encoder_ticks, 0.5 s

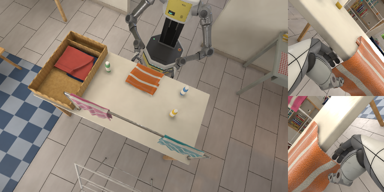R joints 18 34 -43 101 -14 -33 148, 683 -124 734, 51 82 -26, 79 -57 -23, 37, tips 14 24 134, 25 78 135, 7 77 135, -11 78 131. L joints 20 37 -45 103 -15 -35 152, 684 126 749, 52 -82 -26, -79 -57 23, 37, tips 14 -24 134, 25 -78 135, 6 -77 135, -11 -78 132. Torso joints 588. Base. Camera 1510 115 2218, -35 -5 -93, -39 91 10
2253,2437,1563,3198,1887,1671,3731,37,14,24,134,25,78,135,7,77,135,-11,78,131,2277,2473,1533,3220,1880,1648,3780,37,14,-24,134,25,-78,135,6,-77,135,-11,-78,132,588,0,0,2048

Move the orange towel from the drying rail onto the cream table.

2259,2411,1557,3194,1874,1653,3726,37,14,24,134,25,77,135,7,77,135,-11,78,131,2267,2425,1557,3221,1893,1630,3721,37,14,-24,134,25,-78,135,6,-77,135,-11,-78,131,588,0,0,2048
